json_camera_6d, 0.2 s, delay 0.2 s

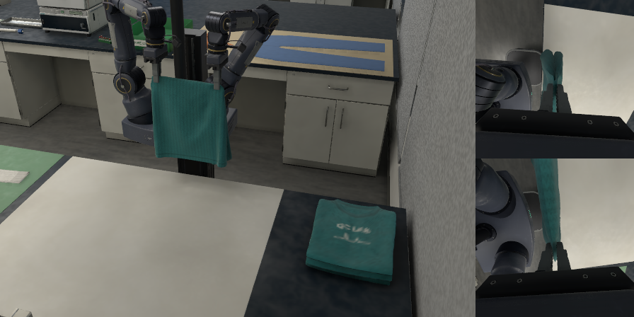R -299 -297 1771, -3 89 46, -26 44 -86, 7. L -73 -263 1721, -3 89 46, -26 44 -86, 6. Base. Camera 1128, 0 -85 -53
{"right": {"position": [-0.299, -0.297, 1.771], "rotation": [0.966, 0.144, -0.215, -0.257, 0.436, -0.863], "gripper": 0.007}, "left": {"position": [-0.073, -0.263, 1.721], "rotation": [0.965, 0.142, -0.219, -0.260, 0.438, -0.861], "gripper": 0.006}, "base": [0.000, 0.000, 0.000]}

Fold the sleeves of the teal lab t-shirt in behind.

{"right": {"position": [-0.299, -0.296, 1.768], "rotation": [0.967, 0.117, -0.227, -0.256, 0.438, -0.862], "gripper": 0.004}, "left": {"position": [-0.082, -0.263, 1.719], "rotation": [0.964, 0.170, -0.202, -0.258, 0.438, -0.861], "gripper": 0.004}, "base": [0.000, 0.000, 0.000]}
